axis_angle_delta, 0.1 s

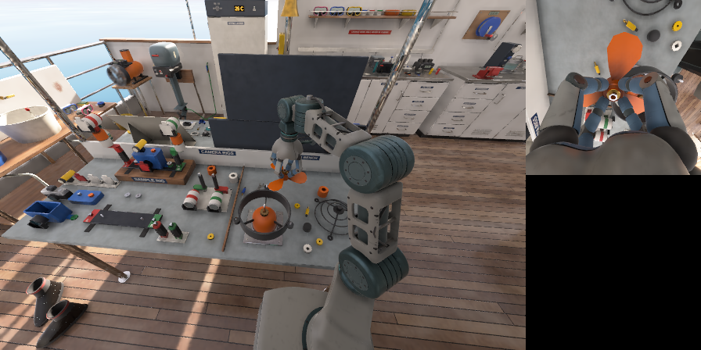R 544 171 244, 0 0 -100, -90 44 0, 30, tips 0 -24 157, 25 0 157, 0 25 157, -24 0 157. Base. Head 9 45. Camera 21 176 737, 70 11 -71, 16 -99 0

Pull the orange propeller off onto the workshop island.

position: 3.5 -1.7 -1.6; rotation: -0.03 -1.00 -0.07 0.4; gripper: 1.5; thumb: 0.0 1.2 -0.6; index: -1.8 0.0 -0.9; middle: 0.0 -1.8 -0.9; ring: 1.8 0.0 -0.9
base: 0.0 0.0 0.0
